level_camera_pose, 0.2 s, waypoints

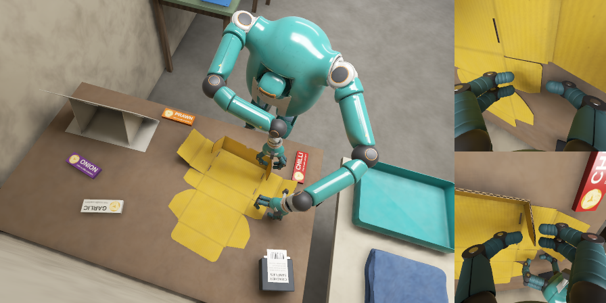R 248 1058 501, 6 98 -21, 97 -11 -24, 23, tips 0 -20 130, 12 20 130, -12 20 130. L 215 1126 317, -46 88 10, 76 45 -48, 45, tips 0 32 129, 12 -31 131, -12 -31 130. Base. Camera 1146, 5 88 47, 100 -5 0
R562765375506598479597489476023t500500500i500500500m500500500 L554781329454588510576545452045t500500500i500500500m500500500 B500500500

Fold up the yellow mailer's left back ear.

R563769375506598479597489476016t500502500i500495500m500495500 L554782329454588510576545452046
